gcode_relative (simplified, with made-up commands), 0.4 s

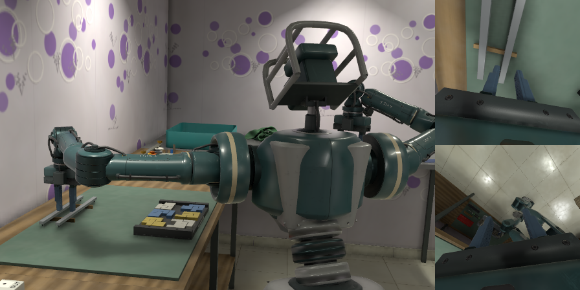R 341 -271 221, -1 0 -100, -78 -62 0, 57. L 322 636 64, -1 -1 -100, -33 -94 1, 30. Base. Camera -1118 485 499, 96 -20 -17, -20 -98 3

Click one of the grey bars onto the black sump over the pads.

T2 G91 G1 X-0.8 Y3.6 Z-1.4
